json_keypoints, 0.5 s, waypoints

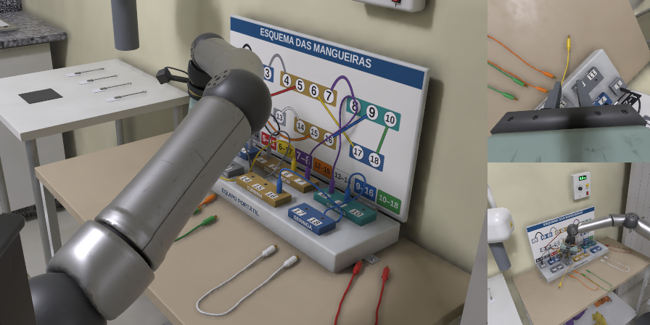R 746 -58 134, 25 20 -95, 96 5 27, 28. Base. Camera -427 -232 639, 90 5 -43, 6 -100 1
{"arm": {"points": [716.1, -82.0, 247.2, 723.5, -59.4, 127.2, 769.3, -57.1, 139.8]}, "base": [0.0, 0.0, 0.000]}

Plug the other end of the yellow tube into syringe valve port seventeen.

{"arm": {"points": [741.8, -37.0, 210.3, 741.2, 6.0, 95.8, 787.6, -1.9, 102.4]}, "base": [0.2, 0.1, -0.001]}
